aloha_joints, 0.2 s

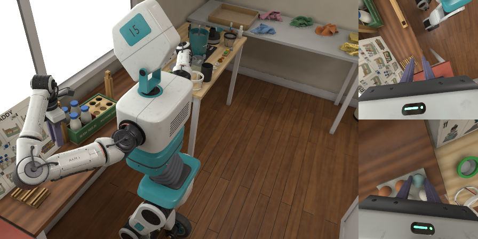R joints 92 71 -110 52 -78 75 11, 434 -653 52, 0 -1 -100, -52 -85 0, 42. L joints 119 68 -80 122 -60 113 -44, 310 290 322, 0 0 -100, -96 28 0, 26. Torso joints 361. Base. Camera -448 888 1184, 30 -71 -64, -89 -44 6
[2.068, 1.185, -1.399, 2.138, -1.042, 1.980, -0.769, 0.20, 1.601, 1.246, -1.928, 0.912, -1.362, 1.311, 0.189, 0.33, 0.361, 0.000, 0.000, 0.000]

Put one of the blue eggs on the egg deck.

[2.068, 1.186, -1.399, 2.138, -1.042, 1.979, -0.771, 0.20, 1.697, 1.276, -1.905, 0.996, -1.427, 1.406, 0.231, 0.32, 0.361, 0.000, 0.000, 0.000]
